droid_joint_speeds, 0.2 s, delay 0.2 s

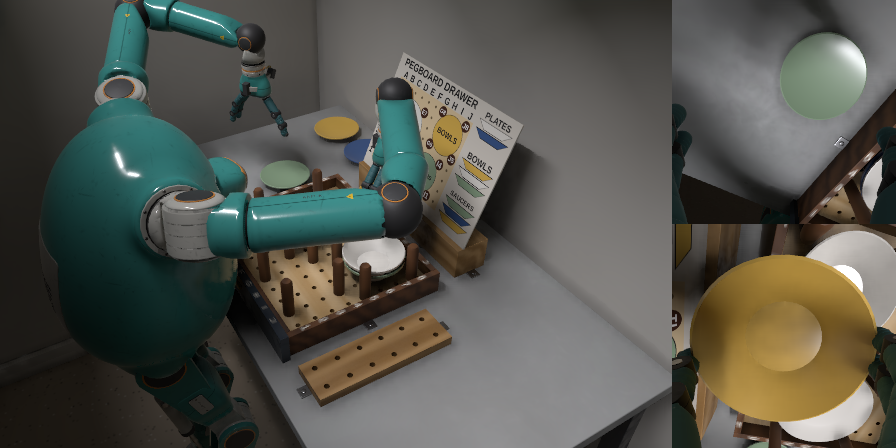R joints 89 50 -60 94 -87 101 45, 476 -133 181, -1 0 -100, -95 -31 1, 126, tips 0 -76 145, 12 73 145, -12 73 145. L joints 103 93 -91 122 -76 80 -15, 368 326 164, 0 1 -100, 47 -88 -1, 126, tips 0 83 141, 12 -82 142, -12 -82 142. Torso joints 482. Base. Camera -150 -1045 974, 37 69 -62, 87 -49 -2

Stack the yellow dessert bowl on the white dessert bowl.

[0.01, -0.01, 0.00, -0.02, 0.00, 0.00, -0.01, 0.08, 0.000, 0.000, 0.000, 0.000, 0.000, 0.000, 0.000, 0.000, 0.000, 0.00, 0.00, 0.00, -0.01, 0.00, 0.00, -0.01, 0.00, 0.000, 0.000, 0.000, 0.000, 0.000, 0.000, 0.000, 0.000, 0.000, 0.000, -0.025, 0.049, -0.25]
